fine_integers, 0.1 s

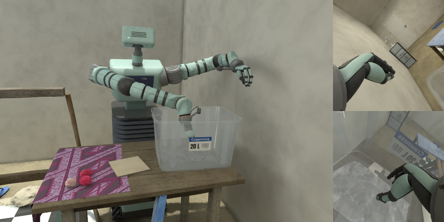R 588 199 688, -25 23 -94, 94 -16 -29, 33, tips 13 8 105, 13 70 106, 5 37 62. L 643 428 985, 50 0 -86, -86 -3 -50, 0, tips 11 -36 103, 19 -42 105, 3 -42 105. Camera 1529 -192 1109, -93 26 -24, 26 97 2
58777,19922,68846,-21608,-17677,675,3289,1259,806,10467,1277,7047,10553,548,3662,6199,64252,42757,98548,-19519,19002,-5245,0,1125,-3639,10250,1864,-4238,10524,300,-4178,10505

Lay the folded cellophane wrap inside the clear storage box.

57937,19847,71846,-21592,-17531,555,3316,1270,779,10465,1280,7069,10553,545,3685,6127,64241,42763,98554,-19519,19001,-5241,0,1176,-3803,10215,1881,-4059,10450,329,-4021,10503
